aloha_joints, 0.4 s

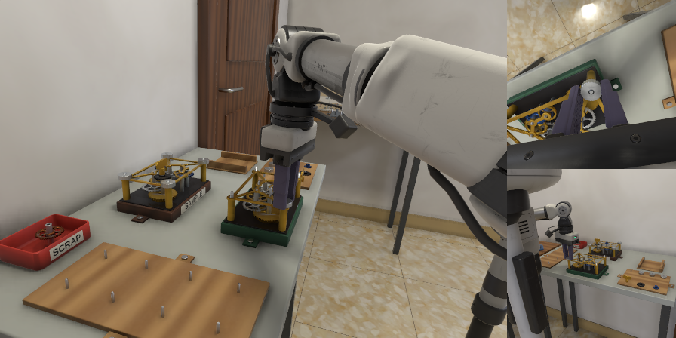R joints -78 99 70 137 70 97 -50, 547 41 83, 0 0 -100, 21 98 0, 23. Torso joints 526. Base. Camera 470 513 294, 25 -91 -33, -96 -29 6
[-1.353, 1.719, 1.227, 2.387, 1.222, 1.692, -0.873, 0.21, 0.526, 0.000, 0.000, 0.000]

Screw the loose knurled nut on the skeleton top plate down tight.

[-1.349, 1.705, 1.222, 2.388, 1.222, 1.709, 0.104, 0.17, 0.526, 0.000, 0.000, 0.000]
